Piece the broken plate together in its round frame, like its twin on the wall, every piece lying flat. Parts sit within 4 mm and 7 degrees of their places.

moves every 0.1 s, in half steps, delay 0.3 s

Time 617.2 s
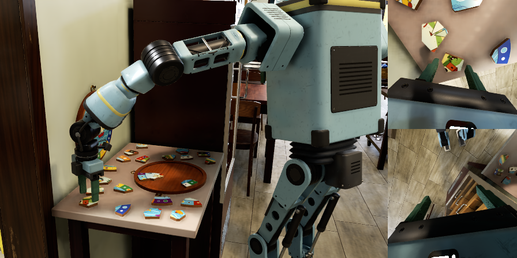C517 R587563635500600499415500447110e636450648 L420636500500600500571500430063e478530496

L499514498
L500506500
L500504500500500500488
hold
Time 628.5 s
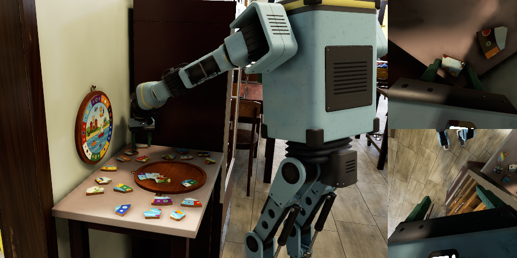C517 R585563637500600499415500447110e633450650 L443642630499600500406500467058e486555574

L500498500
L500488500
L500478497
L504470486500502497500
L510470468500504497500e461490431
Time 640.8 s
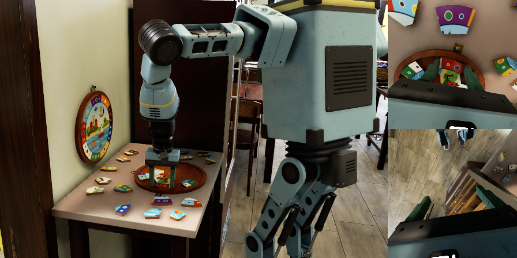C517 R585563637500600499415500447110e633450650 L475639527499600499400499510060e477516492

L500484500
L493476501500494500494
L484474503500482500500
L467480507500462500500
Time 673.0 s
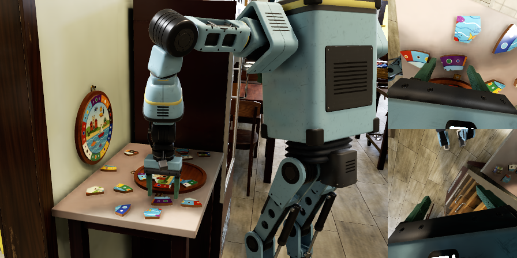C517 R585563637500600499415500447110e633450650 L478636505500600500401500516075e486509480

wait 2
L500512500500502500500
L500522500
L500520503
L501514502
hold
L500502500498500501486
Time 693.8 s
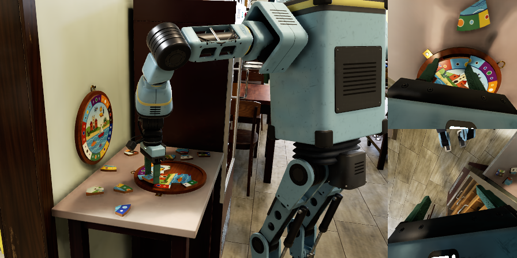C517 R591563634500600499415500447110e639450647 L465635533500600500453500588063e482519490

hold
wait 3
L503500500
L503502500
L503506500
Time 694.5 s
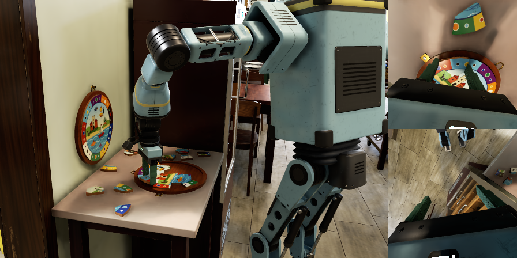C517 R591563634500600499415500447110e639450647 L464635533500600500455500589063e482519490

L501508502
L501508502
L503506503
L504504502
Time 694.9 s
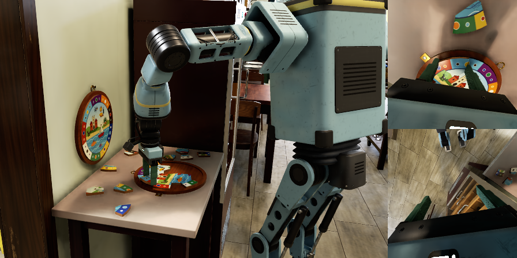C517 R591563634500600499415500447110e639450647 L464637533500600500455500589063e482520491

hold
L501502502
hold
hold
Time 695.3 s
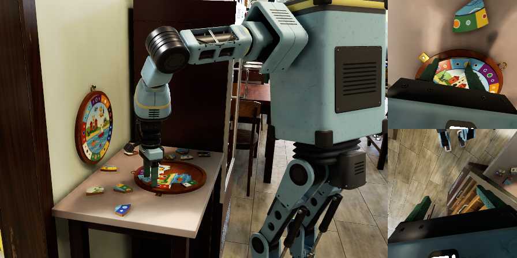C517 R591563634500600499415500447110e639450647 L465638533500600500455500589063e481520491

hold
L500500500498500501510
L500500500498500501505
hold
hold
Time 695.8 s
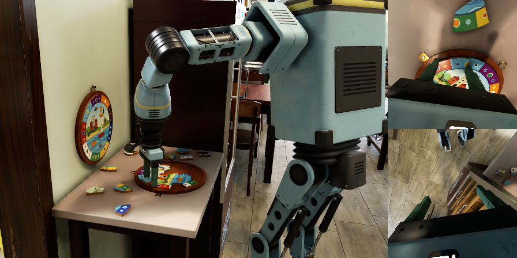C517 R591563634500600499415500447110e639450647 L465638533499600499455500589067e481521492

hold
hold
hold
hold
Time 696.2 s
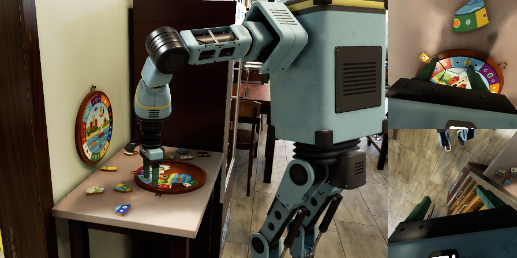C517 R591563634500600499415500447110e639450647 L465638533499600499455500589073e481521492

L500494500
L500482500
L502476506500496500496
L510480518500490500500
L519488542500480500500
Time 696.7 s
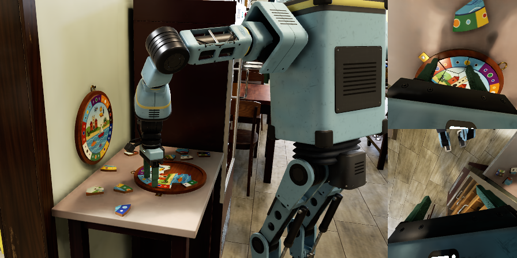C517 R591563634500600499415500447110e639450647 L465637533499600499455500589068e481520491

L530494571502468499500
L539498592502460499500
L544500598500456500500
L547500601500456500500
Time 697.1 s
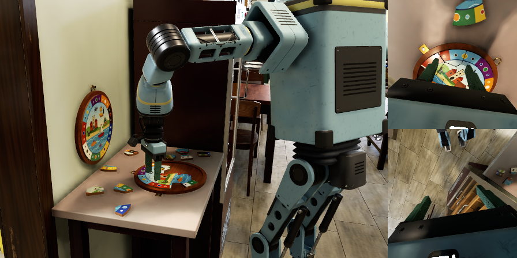C517 R591563634500600500415500447110e639450647 L468633540499600499444500583064e481521493

L545500602500456500500
L547500604500456500500e485550570
L545500602500456500500e487548575
L545502602500456500500e494550578
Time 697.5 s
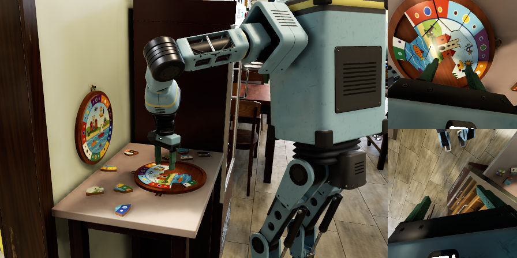C517 R591563634500600499415500447110e639450647 L478633562500600500421500561064e477532504

L547504601500456500500e501552582
L541506591500460500500
L534514573500462500500
L522516552501470502500
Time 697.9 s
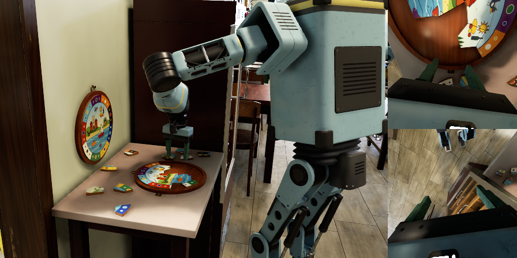C517 R591562634500600500415500447110e640449647 L488633585500600499405500531064e476543521

L513512531501482502500
L506506513502492499500
hold
hold
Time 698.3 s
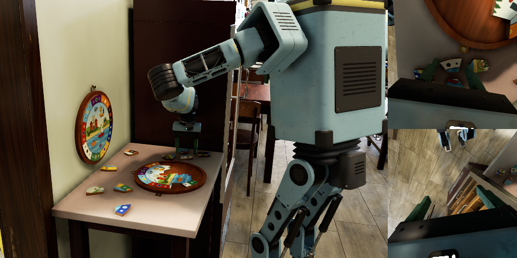C517 R591563634500600499415500447110e639450647 L495636599499600499400499506064e478550532

hold
hold
hold
hold
hold
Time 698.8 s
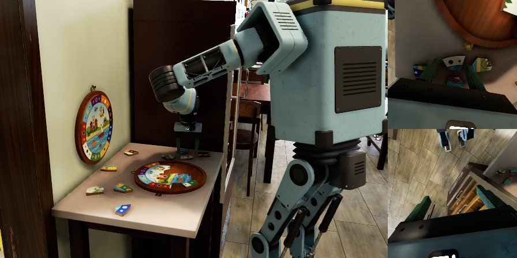C517 R591563634500600499415500447110e640450647 L495637600500600500400500504064e478550532

L500512500
L500522500
L500520500
L501514502
L501508502
hold
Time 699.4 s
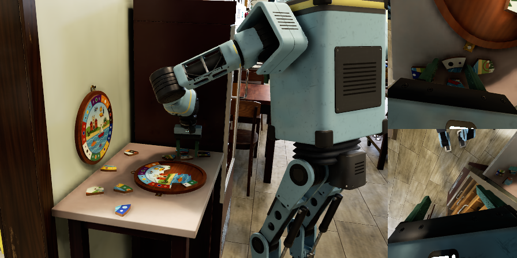C517 R591563634500600499415500447110e640450647 L495640600500600500400500504064e479551533

hold
L500500500498500501485
hold
L500500500500500500500
hold
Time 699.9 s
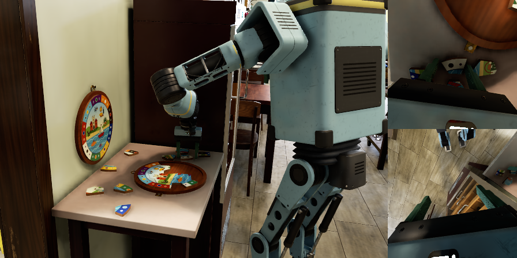C517 R591563634500600499415500447110e640450647 L495641600500600500400500504064e479552533

L499498498
L500488500
L499478498
L499470486
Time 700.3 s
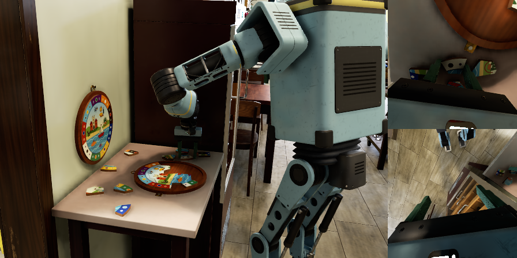C517 R591563634500600499415500447110e640450647 L495641600499600499400499504052e479552533

L499468470
L496478441500502500500
L493492413
L492500395500502500500
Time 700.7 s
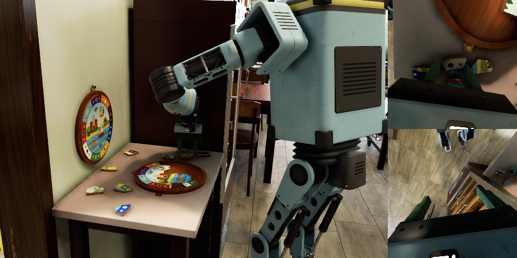C517 R591563634500600499415500447110e640450647 L495637599499600499400499504052e478550531

L493500391
L494500389499502498500
L494500389499504498500
L492500390
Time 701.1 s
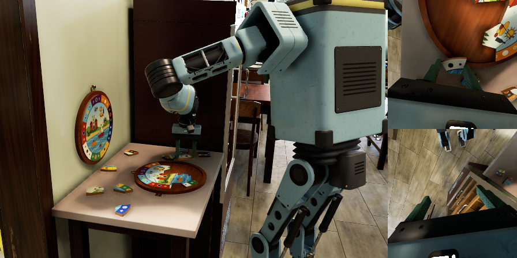C517 R591563634500600499415500447110e640450647 L494634582499600500400499506052e477543516

L491500388500502500500
L491500388
L493502391500502500500
L495504409
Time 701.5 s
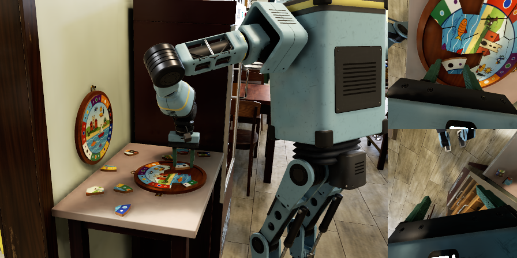C517 R591563634500600499415500447110e640450647 L492634557499600499400500507052e479530499

L497506433
L496508457
L498508478
L498504491500502500500
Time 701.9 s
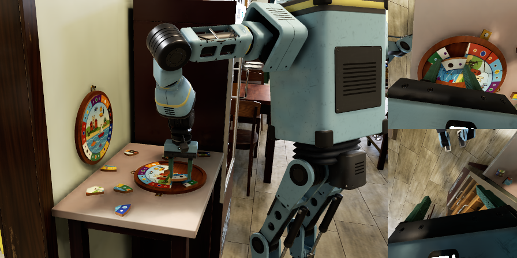C517 R591563634500600499415500447110e640450647 L490634534499600500400499509052e483517489

hold
hold
L500500500
hold
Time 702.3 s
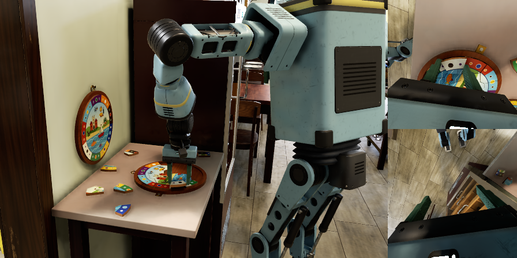C517 R591563634500600499415500447110e640450647 L490635528500600500400500510052e483515488

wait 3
L502502499
L503506497
L502508499
L500508503
L497506505
L496504508
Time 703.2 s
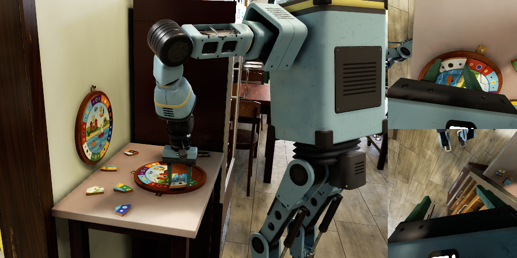C517 R591563634500600499415500447110e640450647 L490637527499600500401499510052e483516488

hold
L498502501
hold
L500502500
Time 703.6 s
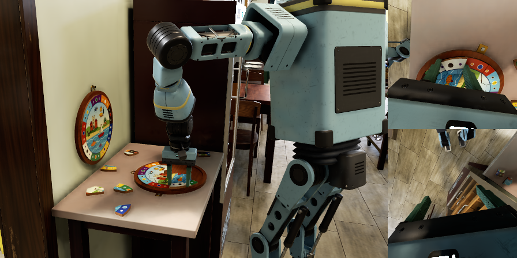C517 R591563634500600499415500447110e640450647 L489638528500600500400500510052e483517489

hold
hold
hold
L500500500500500500510
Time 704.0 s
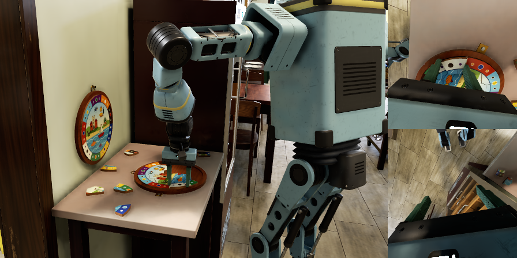C517 R591563634500600499415500447110e640450647 L489638529499600500400500510052e483518489

L500500500500500500505
hold
hold
L500494500
L500482500
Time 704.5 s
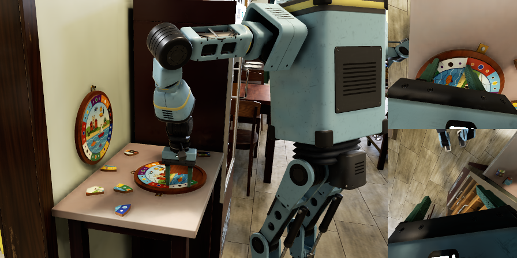C517 R591563634500600499415500447110e640450647 L489638529499600500400500510057e483518489

L492476499500500500510
L480478498500498500500
L458486493500496500500
L430496488500494500500
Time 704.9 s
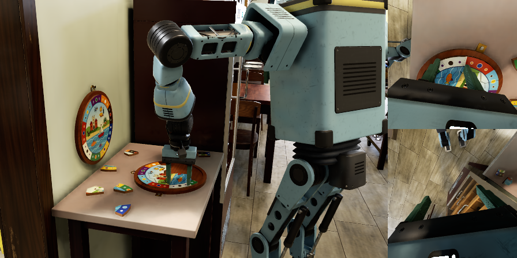C517 R591563634500600499415500447110e640450647 L489635528499600500400500510057e483516488

L408500483500492500500
L399500482500490500500
L394500481500490500500
L395500483500492500500
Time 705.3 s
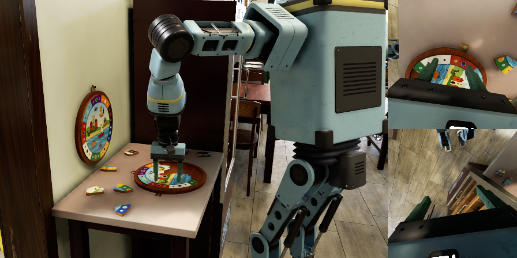C517 R591563634500600499415500447110e640450647 L477633527500600499400500506067e484513487

L394500481500492500500
L395500483500492500500
L394500481498492501500
L394500481498490501500
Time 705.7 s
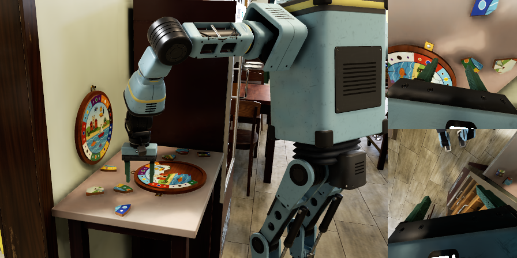C517 R591563634500600499415500447110e640450647 L451633522500600500400500498067e482516489

L406504484501490502500
L426514486501492502500e486546540
L447516489
L466510494498498501500
